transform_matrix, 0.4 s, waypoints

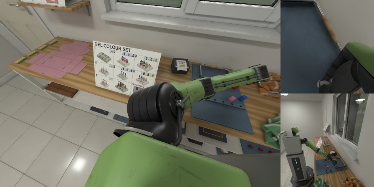R -401 -674 800, -39 -9 -92, 20 -98 1, 2, tips 15 34 125, 16 56 126, 6 45 63, -10 43 56. Base. Head -72 56. Camera 72 -68 1304, 17 -53 -83, -95 -31 0
matrix: 0.899 0.200 -0.390 -0.401 0.180 -0.980 -0.089 -0.674 -0.400 0.010 -0.916 0.800; gripper: 0.002; thumb: 0.015 0.034 0.125; index: 0.016 0.056 0.126; middle: 0.006 0.045 0.063; ring: -0.010 0.043 0.056
base: 0.000 0.000 0.000
head: -1.257 0.977

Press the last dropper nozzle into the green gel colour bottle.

matrix: 0.911 0.255 -0.323 -0.351 0.212 -0.963 -0.164 -0.726 -0.353 0.081 -0.932 0.886; gripper: 0.000; thumb: 0.017 0.043 0.123; index: 0.018 0.046 0.123; middle: 0.006 0.044 0.064; ring: -0.010 0.042 0.056
